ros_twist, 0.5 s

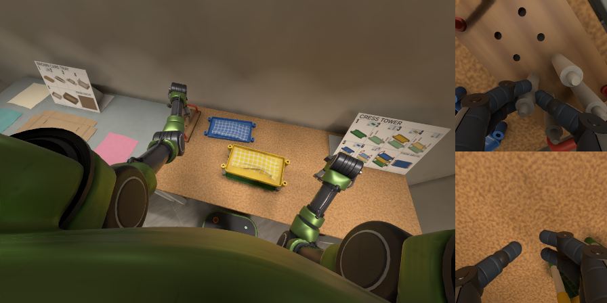R 436 -373 164, 0 0 -100, -82 57 0, 21, tips 0 -20 145, 12 18 146, -12 18 147. L 702 439 91, -6 -6 -100, 72 69 -8, 6, tips 0 11 144, 12 -8 145, -12 -16 146. Base. Camera 97 15 870, 45 10 -89, 22 -97 0

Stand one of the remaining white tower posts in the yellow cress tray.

right_twist: {linear: {x: 0.000, y: 0.000, z: 0.000}, angular: {x: 0.00, y: 0.00, z: 0.00}}
right_gripper: {position: 0.021}
right_thumb: {thumb_x: 0.000, thumb_y: 0.000, thumb_z: 0.000}
right_index: {index_x: 0.000, index_y: 0.000, index_z: 0.000}
right_middle: {middle_x: 0.000, middle_y: 0.000, middle_z: 0.000}
left_twist: {linear: {x: 0.001, y: 0.000, z: 0.016}, angular: {x: 0.00, y: 0.00, z: 0.00}}
left_gripper: {position: 0.000}
left_thumb: {thumb_x: 0.000, thumb_y: 0.000, thumb_z: 0.000}
left_index: {index_x: 0.000, index_y: -0.002, index_z: 0.001}
left_middle: {middle_x: 0.000, middle_y: 0.002, middle_z: -0.002}
cmd_vel: {linear: {x: 0.000, y: 0.000}, angular: {z: 0.000}}
